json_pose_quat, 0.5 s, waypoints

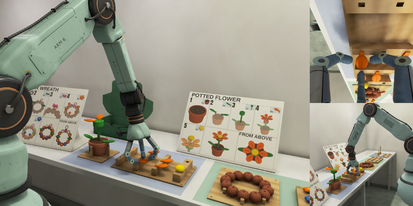R 466 -90 41, -2 -24 -97, 86 -49 10, 44, tips 0 -30 132, 26 15 133, -26 15 133. Base. Camera -310 -501 457, 88 42 -21, 44 -90 3
{"arm": {"position": [0.466, -0.090, 0.041], "rotation": [0.101, 0.861, 0.494, -0.069], "gripper": 0.044, "thumb": [0.000, -0.030, 0.132], "index": [0.026, 0.015, 0.133], "middle": [-0.026, 0.015, 0.133]}, "base": [0.000, 0.000, 0.000]}

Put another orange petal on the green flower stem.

{"arm": {"position": [0.466, -0.090, 0.036], "gripper": 0.029, "thumb": [0.000, -0.023, 0.132], "index": [0.019, 0.011, 0.132], "middle": [-0.019, 0.011, 0.133]}}
